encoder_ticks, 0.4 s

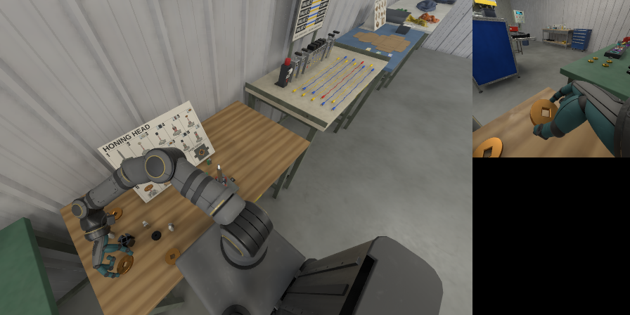R joints -4 71 49 75 -2 75 -60, 303 313 104, -59 -30 -75, -41 91 -4, 34, tips 13 8 105, 12 70 106, 5 38 53. Torso joints 578. Base. Camera -8 106 762, 42 -43 -80, -72 -70 0
2000,2855,2605,2896,2023,2900,1371,34,13,8,105,12,70,106,5,38,53,578,0,0,2048

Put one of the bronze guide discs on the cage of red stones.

2159,2622,2694,3034,2056,3035,1429,19,14,22,103,14,56,104,5,38,53,577,0,0,2048
